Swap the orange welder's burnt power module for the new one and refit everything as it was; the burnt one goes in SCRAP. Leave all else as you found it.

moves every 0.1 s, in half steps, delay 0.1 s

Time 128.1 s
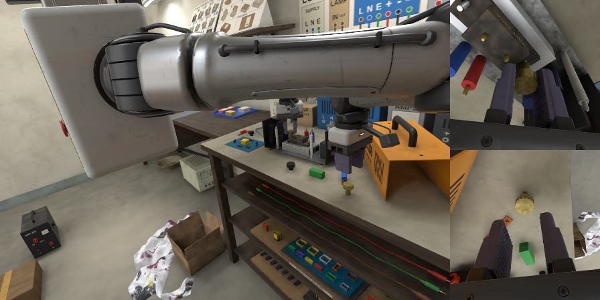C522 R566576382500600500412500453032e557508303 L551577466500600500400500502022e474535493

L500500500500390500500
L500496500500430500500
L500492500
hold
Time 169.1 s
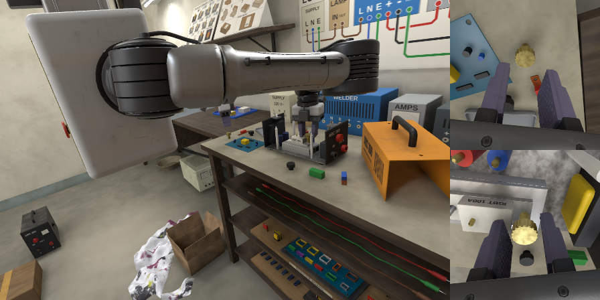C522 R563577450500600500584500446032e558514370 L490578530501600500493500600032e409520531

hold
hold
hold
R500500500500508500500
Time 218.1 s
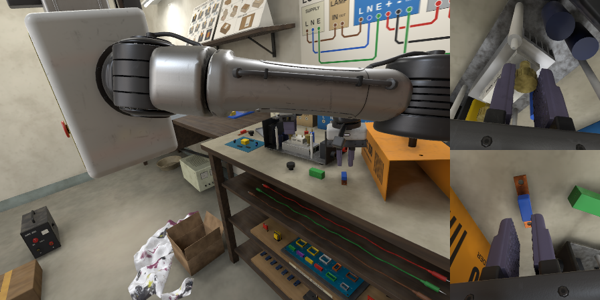C522 R573583402500600500408500540016e560521323 L551577466500600499563500578022e476521497

L500500500502618499500
L500500500502618499500e501488502
L500500500502618499500
L500500500502620499500
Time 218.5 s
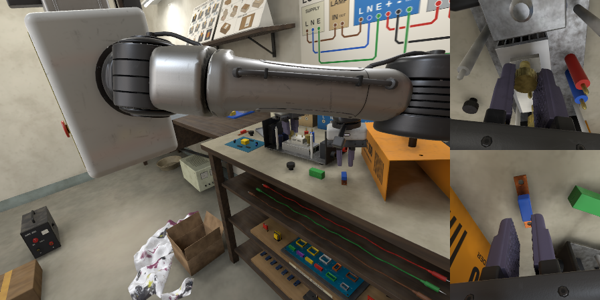C522 R573583402500600500408500540016e560521323 L551577466500600499599500514022e477520497

L500500500502618499500
L500500500502618499500e500488503
L500500500500618500500
L500500500500618500500
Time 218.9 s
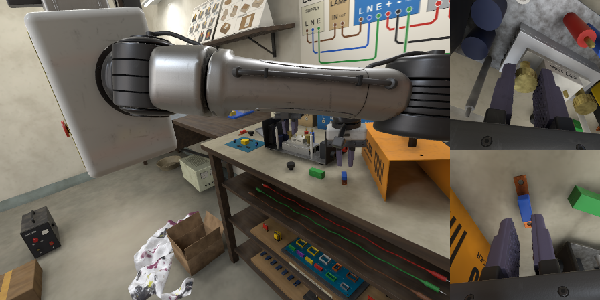C522 R573584402500600500408500540016e560521323 L551577466500600500567500426022e477517497

L500500500500610500510
L500500500500570500500
L500500500500526500500
hold
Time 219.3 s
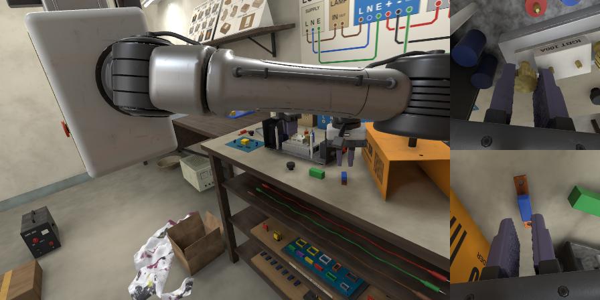C522 R573584402500600500408500540016e560521323 L551577466500600500511500401023e477517498

L500498500500500500500
hold
L500500500500492500500
L500500500500452500500e500498500
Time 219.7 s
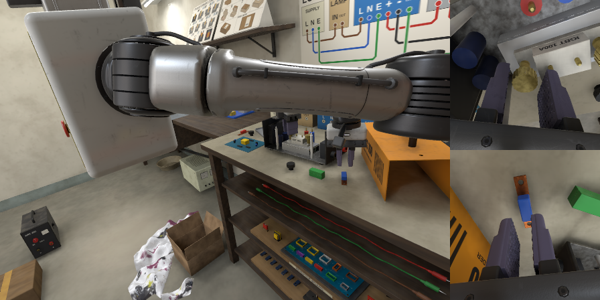C522 R573583402500600500408500540016e560521323 L551577466500600500510500400032e477517498

L500500500500410500500
L500498500500386500500e500500500
L500500500500382500500
L500500500500382500500
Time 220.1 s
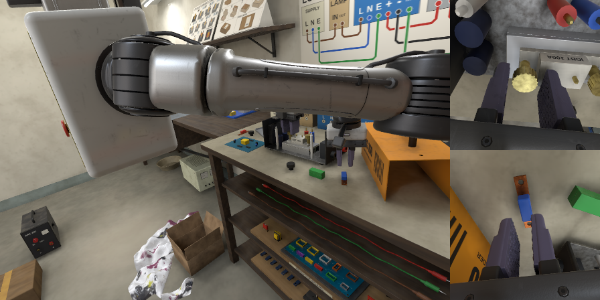C522 R573584402500600500408500540016e560520323 L551577466500600500560500420032e477517498

L500500500500382500500e502504499
L500500500500382500500
L500500500500382500500
L500502500500382500500
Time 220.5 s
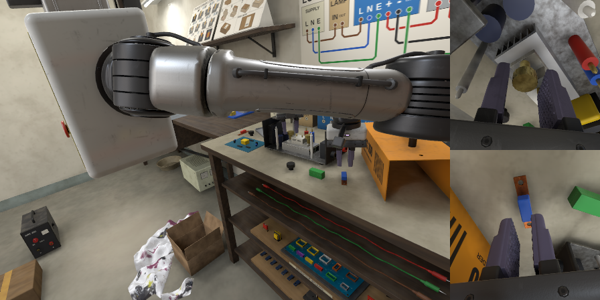C522 R573584402500600500408500540016e560521323 L551577466500600500600500494032e477519497

L500502500500382500500e497506500
L500500500499382498500
L500498500499382498500
L500500500498382501500e499508498
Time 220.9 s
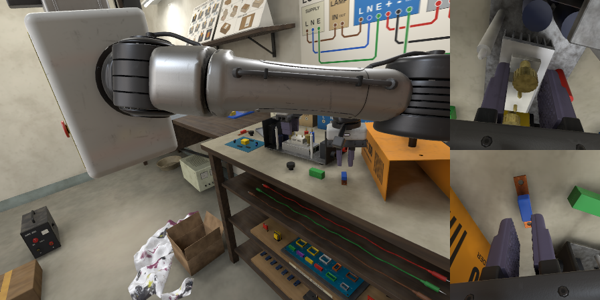C522 R573583402500600500408500540016e560521323 L551577466501600500561499579032e476521497

L500500500498382501500
L500500500500382500500
L500500500500382500500
L500500500500382500500e499506498
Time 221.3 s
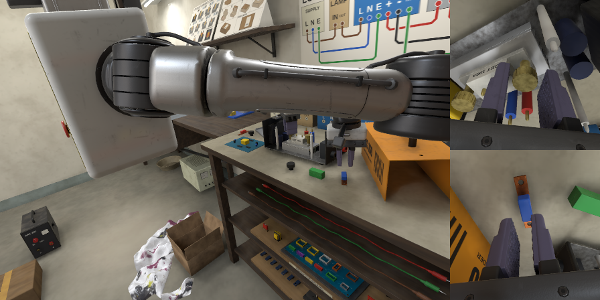C522 R573584402500600500408500540016e560521323 L551577466500600500480500598032e476524497

L500500500500382500500
L500500500500382500500
L500502500500382500500
L500500500500382500500e498512497
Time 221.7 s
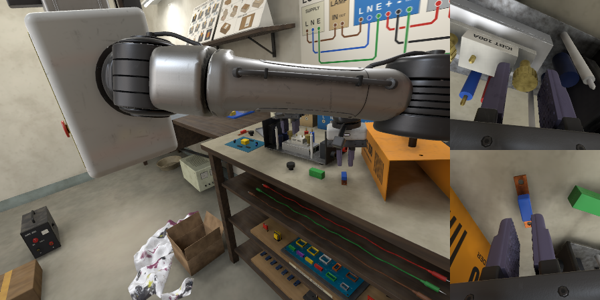C522 R573583402500600500408500540016e560521323 L551577466500600500419500558032e476525496

L500500500499382498500
L500500500500382500500
L498500501500390500468e498514497
L500500500500430500500
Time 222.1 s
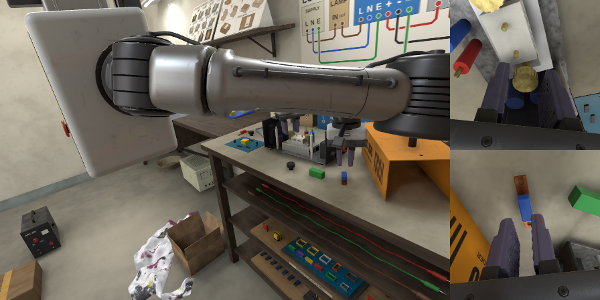C522 R573584402500600500408500540016e560521323 L551577466500600500406500466032e475529495

L500500500500472500500
hold
hold
hold
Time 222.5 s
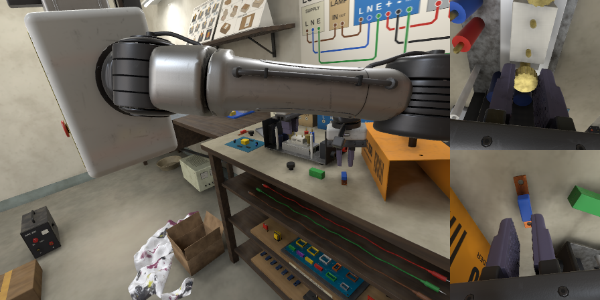C522 R573584402500600500408500540016e560521323 L551577466500600500416500446022e475530495

L500500500500508500500
L500500500500546500500
L500500500500586500500e501488504
L500500500500608500500
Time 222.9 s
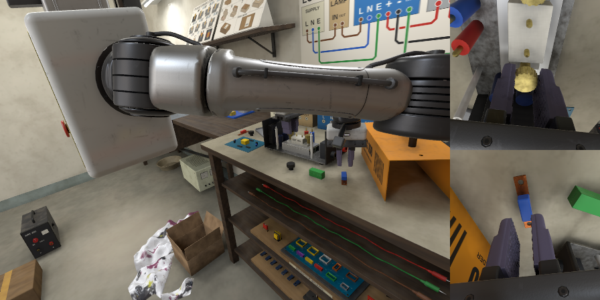C522 R573584402500600500408500540016e560521323 L551577466500600500406500466022e475528496

L500500500500612500500e502482506
L500500500500612500500
L500500500500612500500
L500500500500610500500
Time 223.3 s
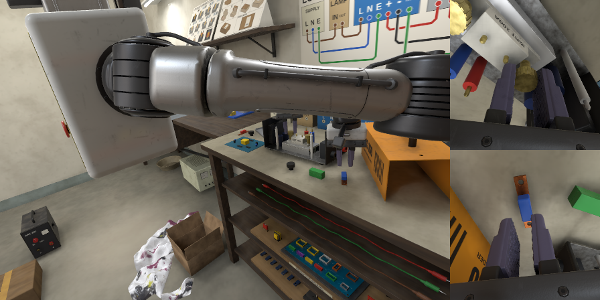C522 R573584402500600500408500540016e560521323 L551577466500600500407500536022e476526496

L500500500500610500500e502482503
L500500500500612500500
L500500500500612500500
L500500500502612499500
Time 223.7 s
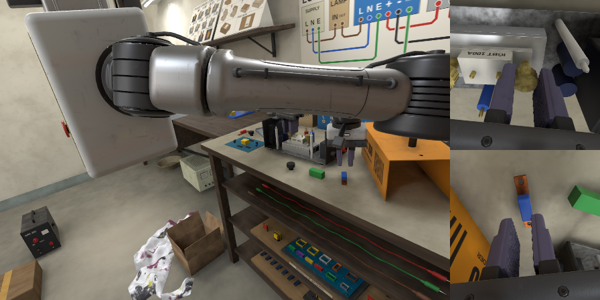C522 R573583402500600500408500540016e560521323 L551577466500600500471500596022e476523497

L500500500502612499500
L500500500500610500500e501488502
L500500500500612500500
L500500500500612500500
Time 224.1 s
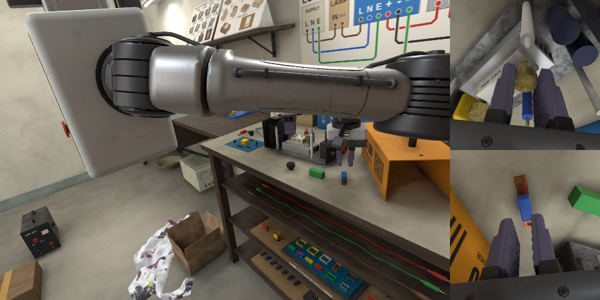C522 R573583402500600500408500540016e560520323 L551577466500600500550500587022e476521497

L500500500502612499500e500490503
L500500500502612499500
L500500500502612499500
L500500500502612499500
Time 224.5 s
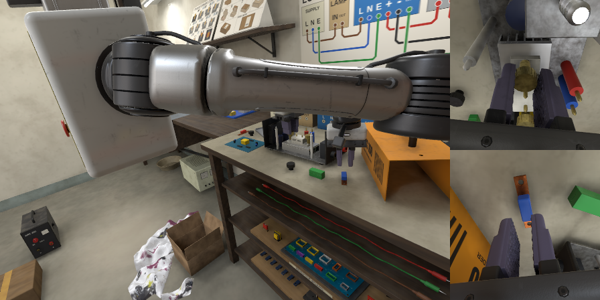C522 R573583402500600500408500540016e560520323 L551577466500600499597500523022e477520497

L500500500502610499500e501488502
L500500500502612499500
L500500500500604500500
L500500500500566500500
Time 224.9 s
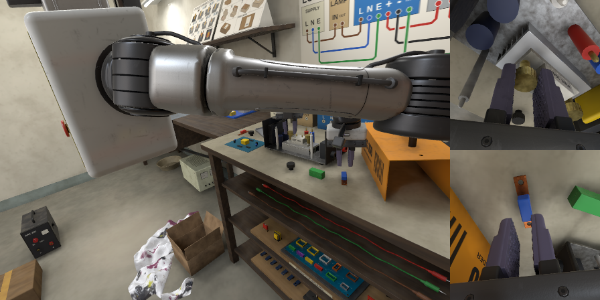C522 R573584402500600500408500540016e560520323 L551577466500600500584500446022e477518497

L501500502500526500500
hold
hold
L500500500500518500500
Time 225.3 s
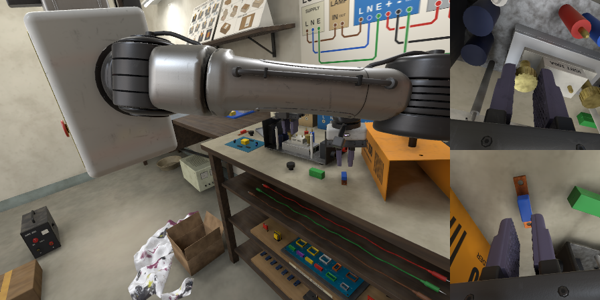C522 R573584402500600500408500540016e560520323 L551577466500600500571500430022e477518497

L500500500500538500500
L500500500500548500500
L500500500500546500500e503490500
L500500500500536500500
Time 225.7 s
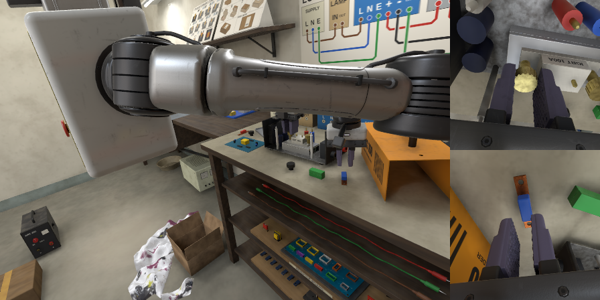C522 R573584402500600500408500540016e560521323 L551577466500600500551500414022e477517497

L500500500500494500500
hold
L500500500500490500500
hold
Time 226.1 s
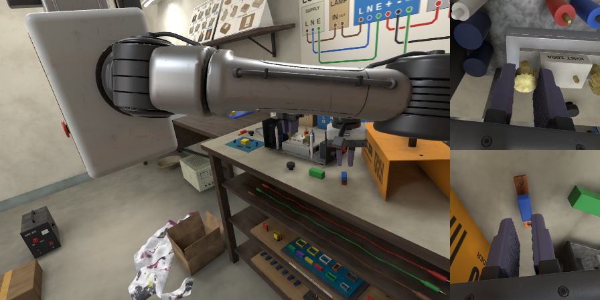C522 R573583402500600500408500540016e560521323 L551577466500600500549500413022e477517497

hold
R500516500 L500500500500500500510
R498532501
R497542500
R497540500
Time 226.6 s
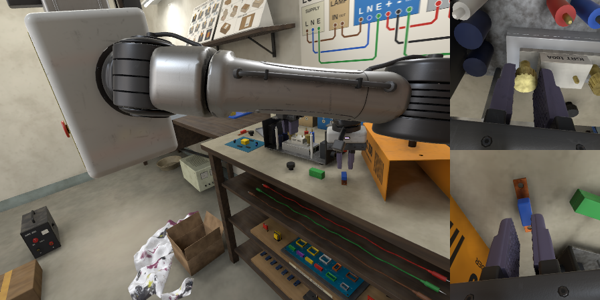C522 R573588402500600500408500540016e559523324 L551577466500600500549500413024e477517497

R499534498
R500526500500500500484
R500516500
hold
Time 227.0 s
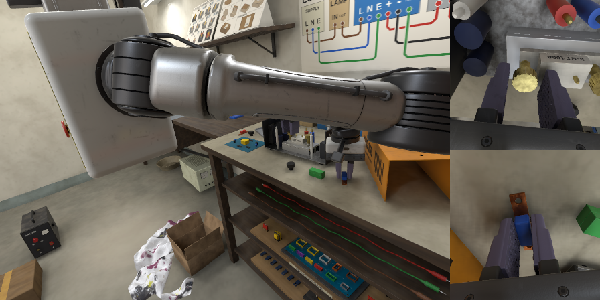C522 R573594402499600500408500540016e559526324 L551577466500600500549500413032e477517497

hold
hold
hold
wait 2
R501486502 L500486500
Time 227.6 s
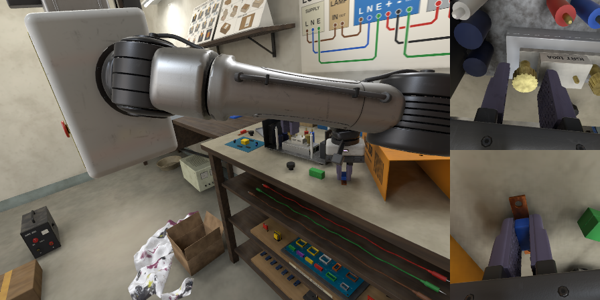C522 R573595402500600500408500540013e559526324 L551577466500600500549500413032e477517497

R501468502 L498468501500496500484
R502438506500502500500 L493440515500484500500
R499414513500504500500e509458498 L484424529500466500500
R497394527500508500500 L473424552500440500500
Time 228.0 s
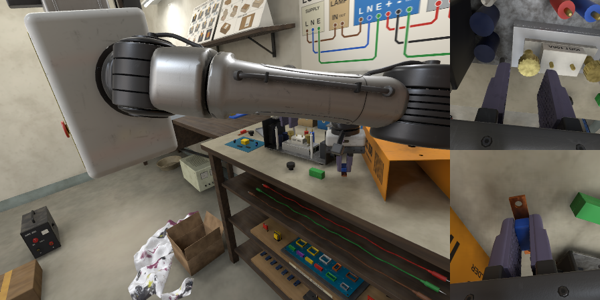C522 R573583403500600500409500541013e560521324 L550566469500600500560500420023e475511501

R495388541500510500500 L462438570500418500500
R492398563500516500500 L456464579500406500500
R487416584500522500500 L455488580500402500500
R484446606500526500500e509478603 L455508580498400501500e444502546
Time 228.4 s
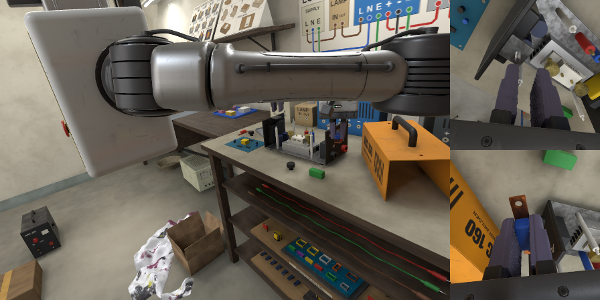C522 R571562415500600500414500552013e563513334 L541557484501600500596500472016e464508512

R483474619500530500500e502486618 L455518580498400501500
R483510622500532500500 L455528580500400500500
R485538618500530500500 L454538583501400502500
R484556611500528500500 L455542580500400500500
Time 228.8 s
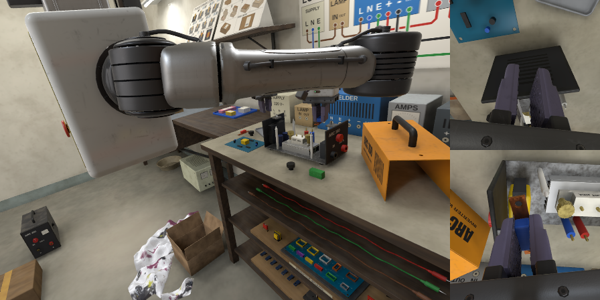C522 R568562440499600500428500569013e561513359 L532563501500600500590500543016e452511520

R487558604502528499500 L455542580500400500500
R489550583502522499500 L455540580500400500500e449518522
R493534555502514499500 L455540580500400500500e453514520
R497520527502508499500 L455542580500400500500e453516517
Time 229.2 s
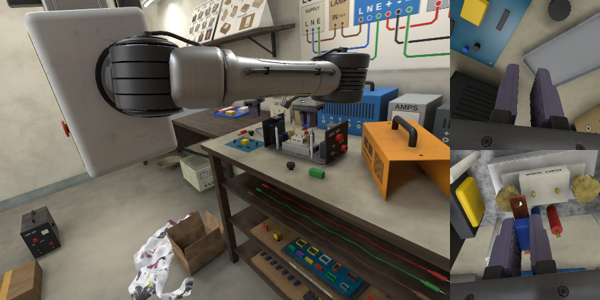C522 R565571458499600500440500580013e555519377 L522571519500600500537500593016e441515525

R500510510 L456542579500400500500e458518514
L458540581500400500500e463518510
L456540579500402500500e464516509
L463534567500418500500
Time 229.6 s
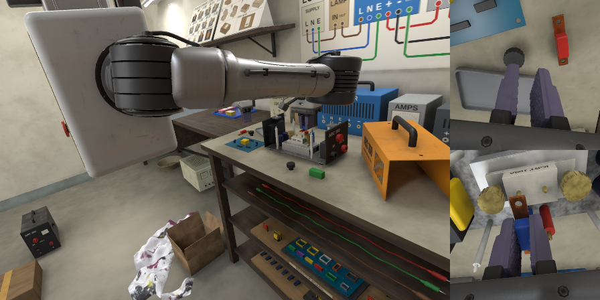C522 R565573460500600501441499581013e554519379 L513580535500600500466500594016e433519527

L471526551500438500500
L486512525500466500500
L496504508
hold
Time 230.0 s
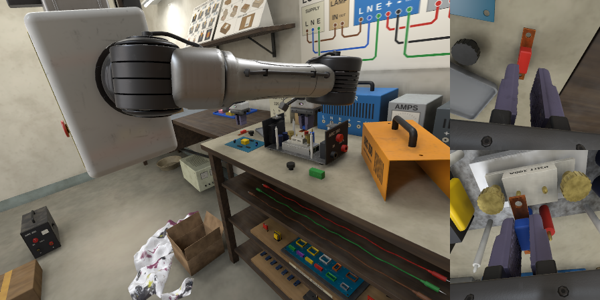C522 R565573460500600501441499581013e554519379 L509584542500600499440500580016e430520528

hold
hold
R501504502
R503510500497500500500
R502512499
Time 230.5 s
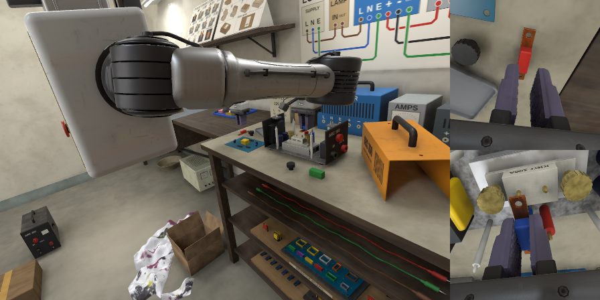C522 R565573460500600500441500581013e554520379 L509584542500600500440500580016e430520528

R500512500
R500512500
R500512500
R500512500
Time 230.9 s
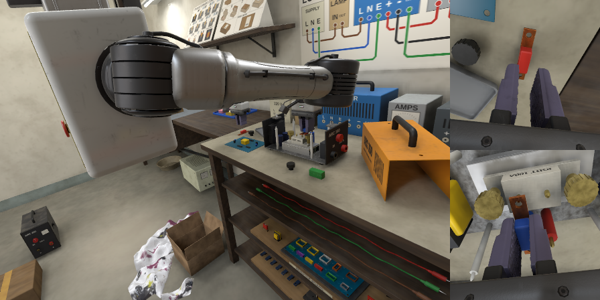C522 R565576460500600499441501581013e553521379 L509584542500600500441500580016e430520528

R500512500
R500510500
R500510500
hold
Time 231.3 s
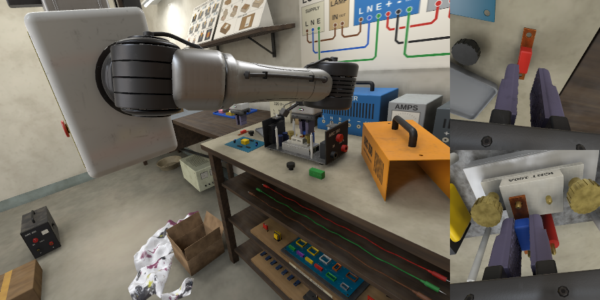C522 R565578460500600499441500581013e553522380 L509584542500600500441500580016e430520528

hold
hold
R500500500
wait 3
R500500500500500500510 L501516502
R500500500500500500504 L503532500502502499500
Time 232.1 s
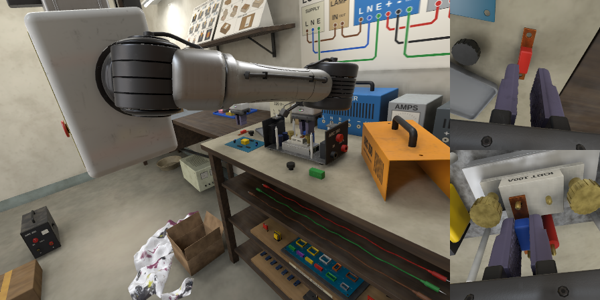C522 R565578460500600499441500581013e553522380 L509584542500600500441500580016e431521528

L503540500
L503538500
L503534500
L500528500500500500484
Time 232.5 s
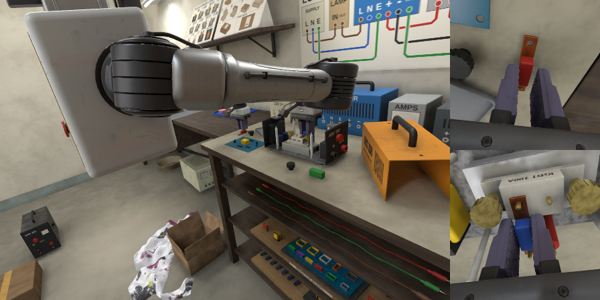C522 R565578460500600499441500581017e553522380 L509591542500600500441500581016e432524526

L500516500
hold
hold
hold
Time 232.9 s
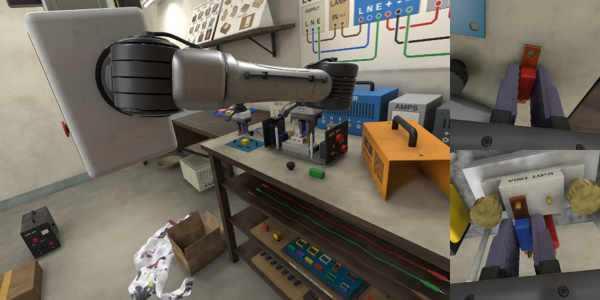C522 R565578460500600499441500581017e553522380 L509595542500600500441500581014e433526526

hold
hold
hold
R500478500 L500486500
R499456496500500500540 L503470498
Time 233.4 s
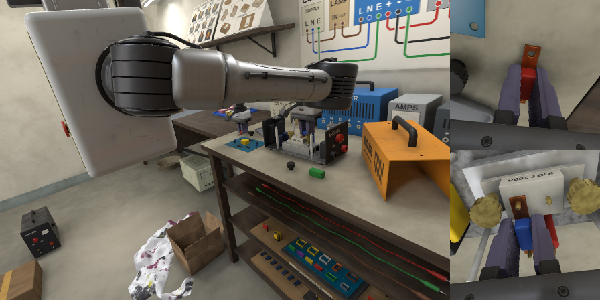C522 R565577459500600499441500581017e553522380 L509594542500600500441500581013e433526526

R496438478500500500540 L513448483
R493438453500500500540 L526434464
R485446419500500500540 L543434436e526470498
R481462393500500500540 L556444414e547474490
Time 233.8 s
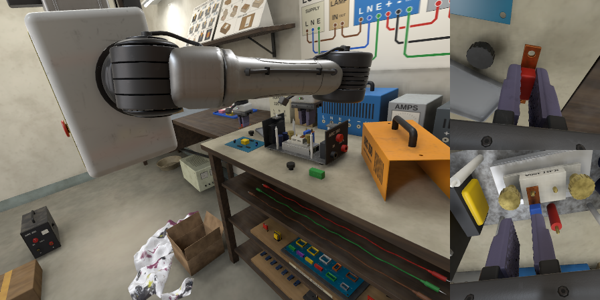C522 R563564450500600500441500581024e558516369 L514582535501600500441500581013e434520526

R478470379498500501534 L562450402e557480483
R480478381 L564450401e559480479
R480514395 L563448404
R481558410 L565448405
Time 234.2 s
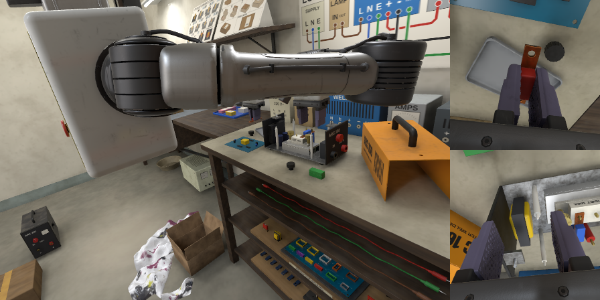C522 R559561426501600500441501581058e562516345 L528571515500600500441500581013e447516522

R483588423e493534423 L563448407
R487596432e490534435 L562450405
R491578450 L563452404
R492554466 L565462403
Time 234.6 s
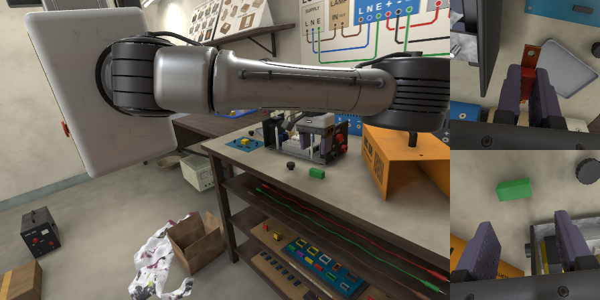C522 R556579412500600499441501581058e561523331 L541560495500600500441500581013e462512513

R497528482 L566492404
L565526405e568512430
L558556410e563524427
L554564421e557526426
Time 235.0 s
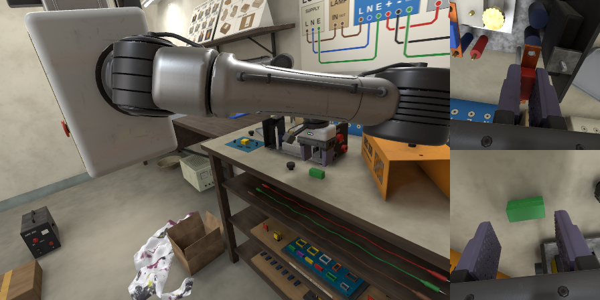C522 R556583410500600499441501581058e560524329 L555564475500600500441500581013e477514499

L541556440
L528538460
L513518481
L505508494
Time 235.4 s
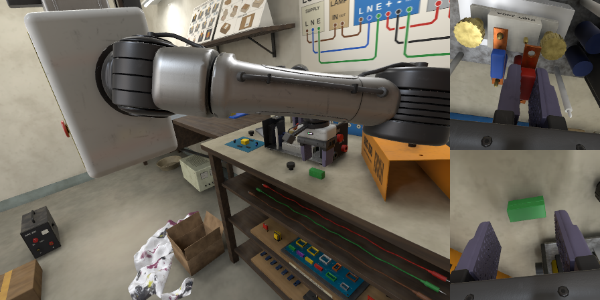C522 R556583410500600499441501581058e560524329 L561572465500600500441500581013e483518489

hold
hold
hold
L500502500500498500500
L500506500
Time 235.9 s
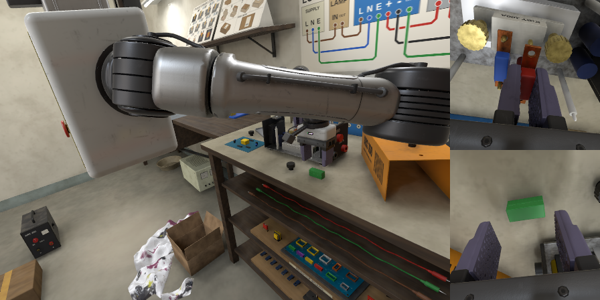C522 R556583410500600499441501581058e560524329 L561573465500600500441500581013e484518488

L500510500
L500512500
L500512500
L500512500
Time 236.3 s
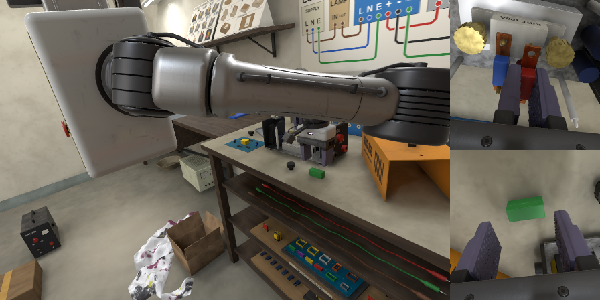C522 R556583410500600499441501581058e560524329 L561575465500600500441500580013e484520488

L500510500
L500512500
L500512500
L500512500
